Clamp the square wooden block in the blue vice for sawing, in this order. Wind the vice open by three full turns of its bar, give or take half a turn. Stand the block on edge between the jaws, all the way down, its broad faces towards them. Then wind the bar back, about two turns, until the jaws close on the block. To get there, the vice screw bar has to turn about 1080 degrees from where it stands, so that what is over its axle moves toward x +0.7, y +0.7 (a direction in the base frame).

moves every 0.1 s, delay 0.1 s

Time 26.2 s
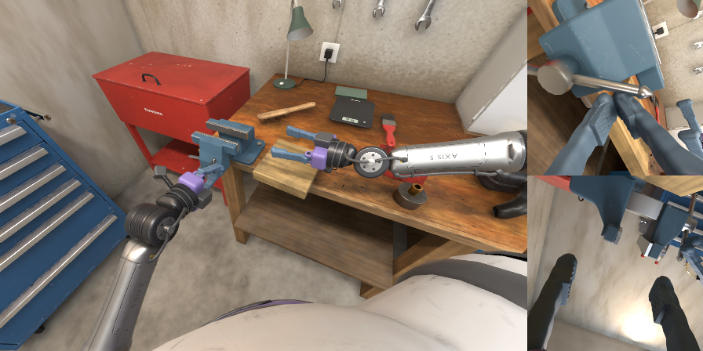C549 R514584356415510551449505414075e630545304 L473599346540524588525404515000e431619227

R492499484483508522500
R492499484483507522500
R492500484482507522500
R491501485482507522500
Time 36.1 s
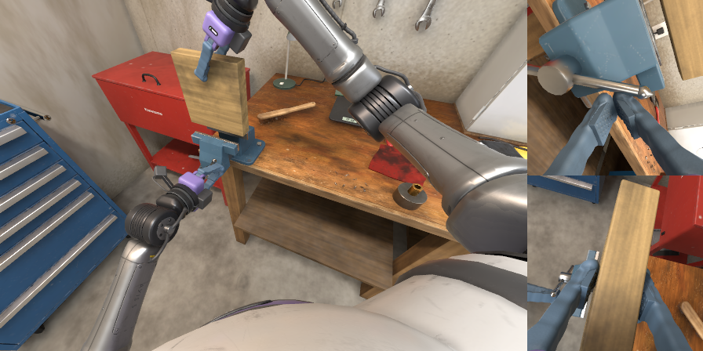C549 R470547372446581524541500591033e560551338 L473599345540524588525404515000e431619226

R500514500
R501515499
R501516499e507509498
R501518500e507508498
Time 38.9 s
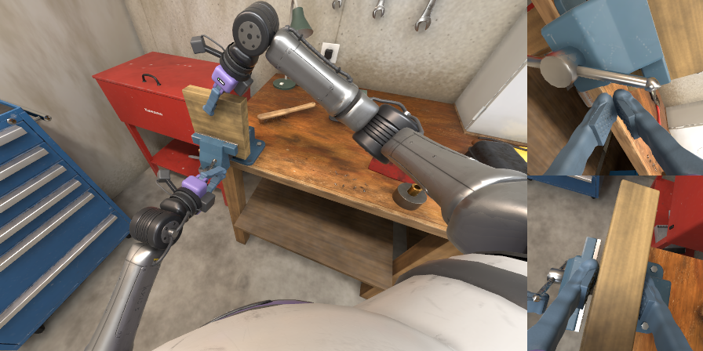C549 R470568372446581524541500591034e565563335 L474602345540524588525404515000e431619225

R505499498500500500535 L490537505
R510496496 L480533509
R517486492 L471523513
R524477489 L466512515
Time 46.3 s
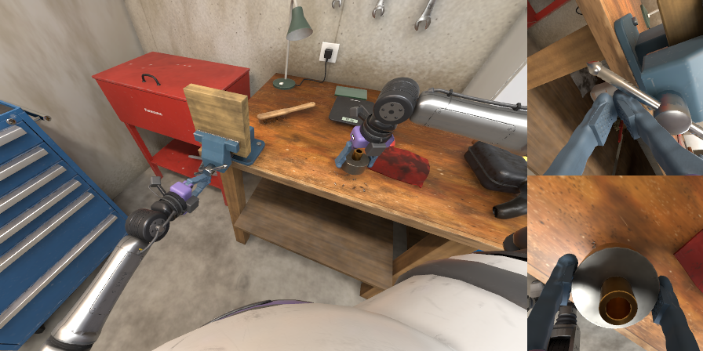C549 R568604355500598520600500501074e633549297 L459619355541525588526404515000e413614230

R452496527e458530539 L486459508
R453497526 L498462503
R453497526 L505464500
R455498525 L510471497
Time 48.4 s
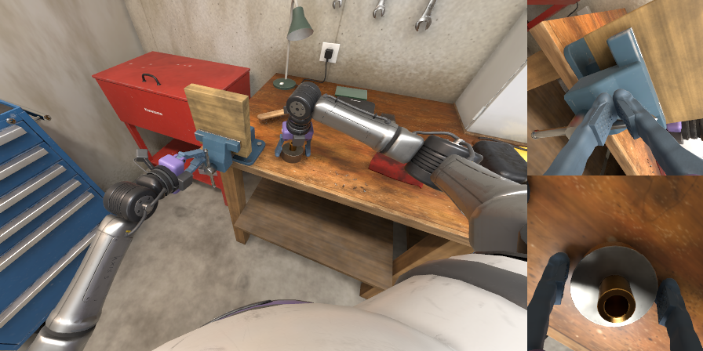C549 R528616380499598521600500502099e594574324 L460595356539524589525404515000e415612236

R499487500 L483504490
R500473500 L483497477
R501463497 L483491466e484501470
R505459490 L483490464
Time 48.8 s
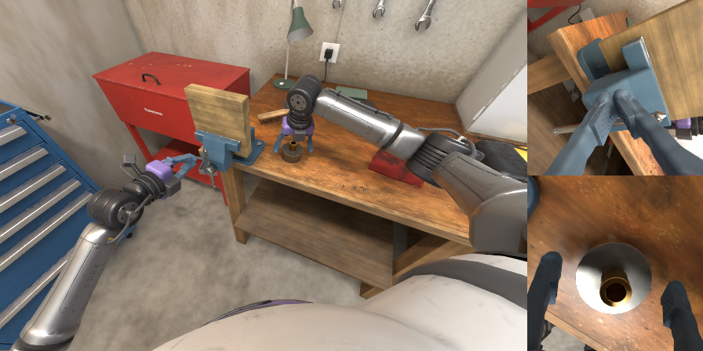C549 R528612380500598520600500502100e594572325 L454597353540524588525404515000e408611230

R510460482e512484501 L485491467
R513465475e520479498 L490493476
R514471472500500500500e523478496 L494496485
R512480478e521481495 L497498494
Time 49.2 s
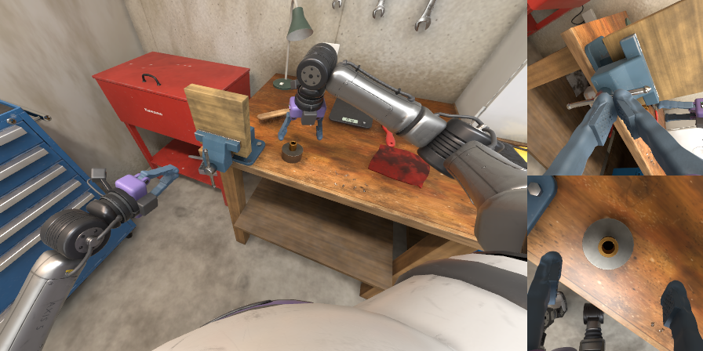C549 R531593372499598521600500502100e599564326 L447592337540524588525404515000e402611218

R508489486e513484497 L499499499
R503496493e506490499
R501499498
hold
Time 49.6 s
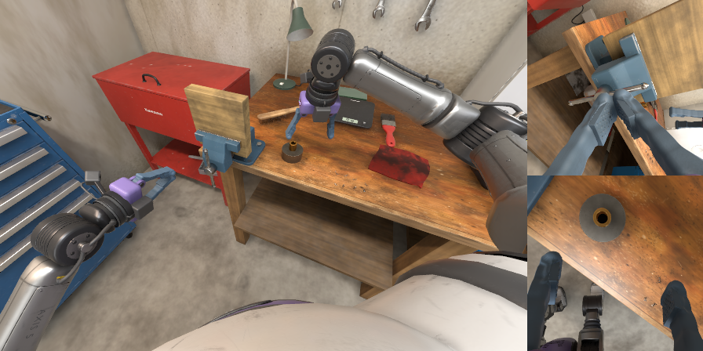C549 R535587365499598521600500502100e606558325 L446592335540524588525404515000e401610216

L500500500
hold
hold
L499500500
L498500500
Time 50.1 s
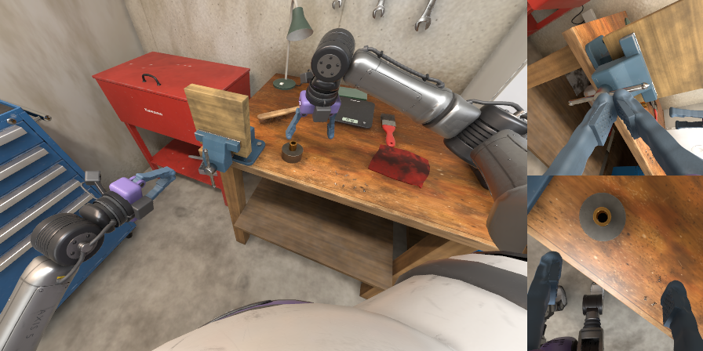C549 R535587365499598521600500502100e606557325 L446592335540524588525404515000e401610216

hold
hold
hold
L500500500500500500540
L500500500500500500540
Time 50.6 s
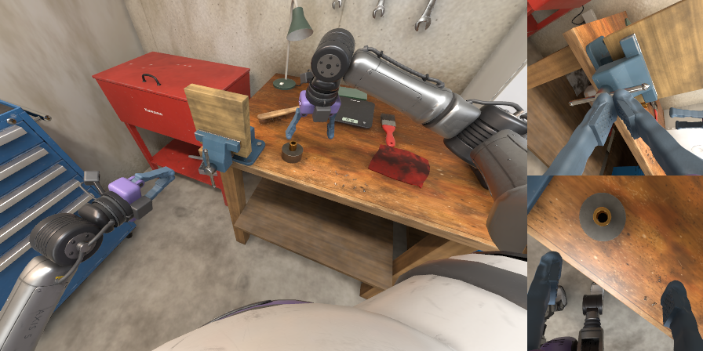C549 R535587365499598521600500502100e606557325 L445592335540524588525404515000e400610216

L500500500500500500540
L500500500500500500540
L500500500500500500540
L500500500500500500540
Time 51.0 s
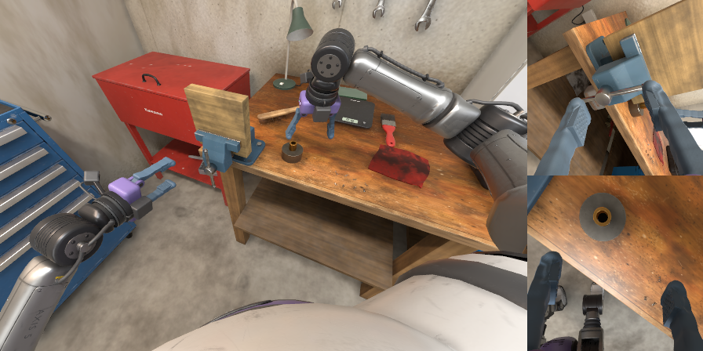C549 R535587365499598521600500502100e606557325 L445592335540524589525404515068e400610216

L500500500500500500520
hold
hold
hold
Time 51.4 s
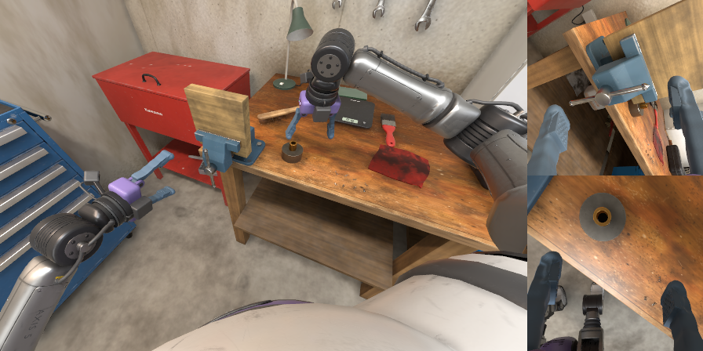C549 R535587365499598521600500502100e606557325 L445592335540524589525404515100e400610216

hold
hold
hold
hold
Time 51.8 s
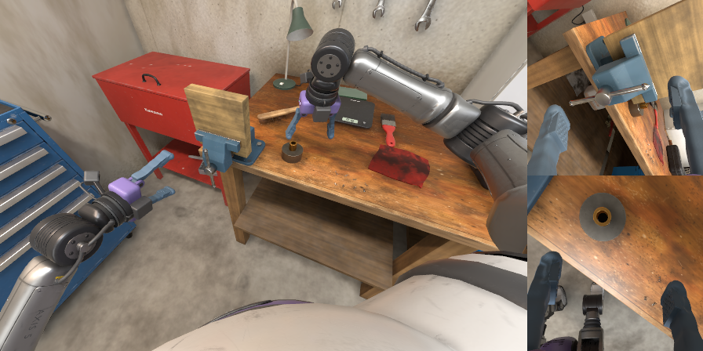C549 R535587365499598521600500502100e606557325 L445592335540524588525404515100e400610216

hold
hold
hold
hold
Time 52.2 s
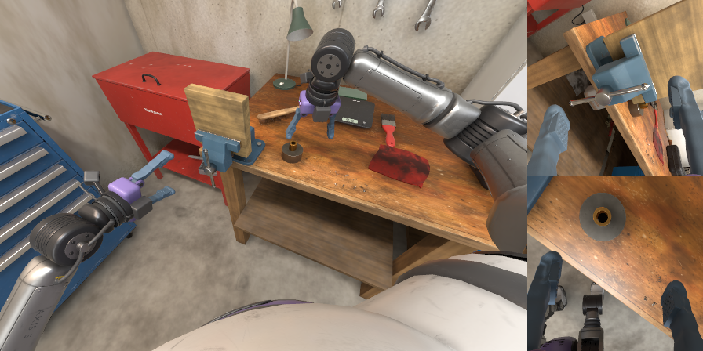C549 R535587365499598521600500502100e606557325 L445592335540524588525404515100e400610216

done
